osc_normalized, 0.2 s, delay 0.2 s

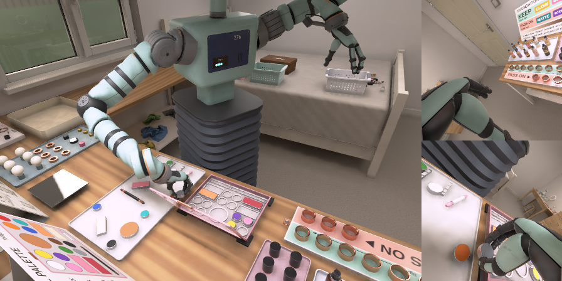R 268 -340 45, 0 0 -100, 1 100 0, 22, tips 12 23 104, 20 57 105, 5 57 105. L 418 176 410, 0 0 -100, -100 0 0, 81, tips 13 10 103, 18 -89 104, 3 -90 105. Base. Camera 863 -554 642, -73 43 -53, 53 85 -4

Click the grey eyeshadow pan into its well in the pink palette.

[0.143, 0.225, 0.002, -0.006, -0.008, 0.028, 0.82, 0.000, 0.000, 0.000, 0.000, 0.000, 0.000, 0.000, 0.000, 0.000, 0.000, 0.000, 0.000, 0.000, 0.000, 0.000, -1.00, 0.000, 0.000, 0.000, 0.000, 0.000, 0.000, 0.000, 0.000, 0.000, 0.000, 0.000, 0.000]
